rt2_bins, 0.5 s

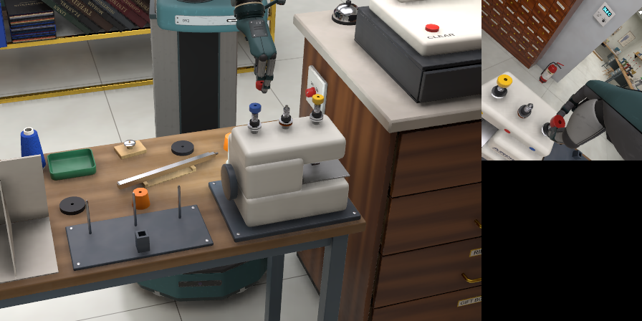R 679 127 304, 0 0 -100, 98 18 0, 10, tips 15 30 124, 15 65 125, 6 44 63. Camera 2134 -46 1090, -83 7 -56, 8 100 2

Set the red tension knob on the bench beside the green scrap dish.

0 109 47 97 128 128 95 255 128 128 128 128 128 128 128 128 128
